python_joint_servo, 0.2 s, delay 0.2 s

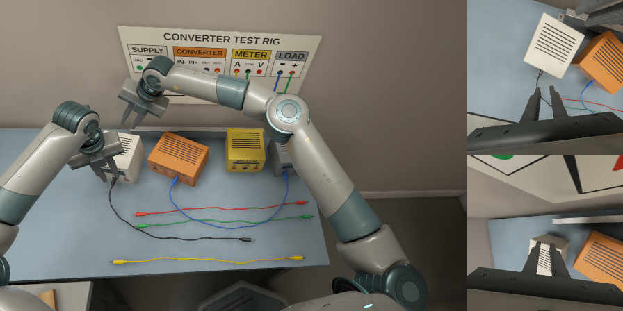R joints 102 1 -103 50 -65 60 -100, 811 116 169, 24 42 -88, -51 -71 -48, 23. L joints 97 37 -86 90 96 -98 54, 660 222 154, 0 0 -100, 0 -100 0, 23. Torso joints 597. Base. Camera 196 141 931, 42 -31 -85, -45 -89 10
right.servo_j([1.788, 0.025, -1.795, 0.875, -1.142, 1.051, -1.745])
right.gripper.move(0.023)
left.servo_j([1.701, 0.640, -1.496, 1.565, 1.669, -1.717, 0.936])
left.gripper.move(0.023)
torso.move(0.597)
base.move(0.000, 0.000, 0.000)

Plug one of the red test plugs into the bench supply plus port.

right.servo_j([1.787, 0.026, -1.796, 0.875, -1.142, 1.051, -1.745])
left.servo_j([1.724, 0.665, -1.507, 1.662, 1.706, -1.711, 1.356])
